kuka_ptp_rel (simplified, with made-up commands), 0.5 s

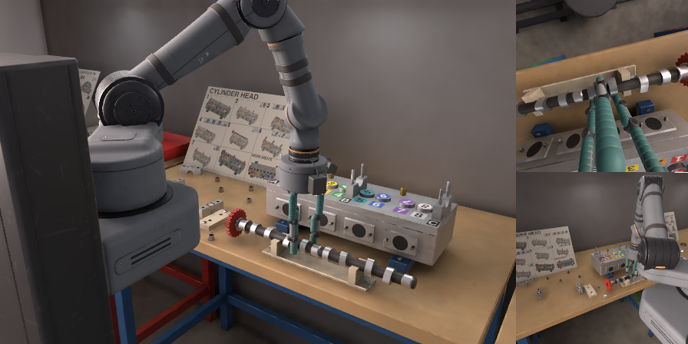R joints -44 75 48 114 -6 21 113, 464 -70 860, -1 0 -100, -51 86 0, 39. Torso joints 822. Base. Camera -318 -538 1359, 75 56 -34, 60 -80 0

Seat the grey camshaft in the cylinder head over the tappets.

PTP_REL {A1 1.57, A2 -3.12, A3 -7.86, A4 -0.42, A5 -2.49, A6 8.98, A7 -0.54}
GRIP(19.8)
